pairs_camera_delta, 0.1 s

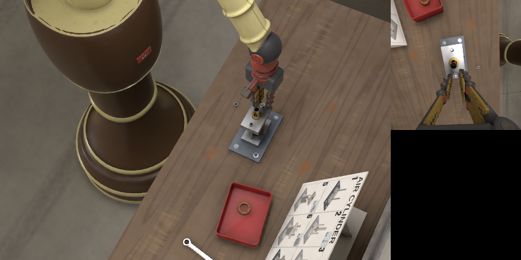R 191 -82 1832, 8 43 90, -82 -49 30, 19. Camera 1767, -8 -43 -90

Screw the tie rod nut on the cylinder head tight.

position x=-3 y=-1 z=+0 rotation rx=-2.0 ry=-11.5 rz=-23.8 grip=-9
